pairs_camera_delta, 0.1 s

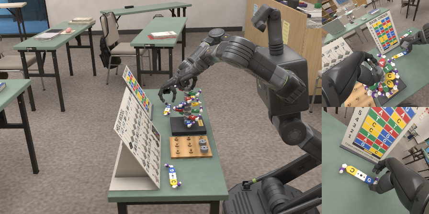R 41 -40 1966, 3 91 41, -98 -5 18, 38, tips 15 20 125, 24 73 125, 7 74 126, -10 41 66, -22 39 59. L 129 -96 1671, 8 74 67, 99 4 -17, 28, tips 15 -26 124, 24 -69 125, 6 -69 125, -10 -43 56, -22 -42 51. Base. Camera 821, -3 -91 -41

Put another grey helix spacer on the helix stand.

R: position x=+1 y=+12 z=+5 grip=+1 thumb thumb_x=+0 thumb_y=+0 thumb_z=+0 index index_x=+0 index_y=+1 index_z=+0 middle middle_x=+0 middle_y=+0 middle_z=+0 ring ring_x=+0 ring_y=+0 ring_z=+0 little little_x=+0 little_y=+0 little_z=+0 | L: position x=+0 y=+0 z=+0 grip=-14 thumb thumb_x=+0 thumb_y=-2 thumb_z=+0 index index_x=+0 index_y=+1 index_z=-1 middle middle_x=+0 middle_y=+1 middle_z=-1 ring ring_x=+0 ring_y=+0 ring_z=+1 little little_x=+1 little_y=+0 little_z=+0 | base forward=+0 left=+0 turn_left=+0.0
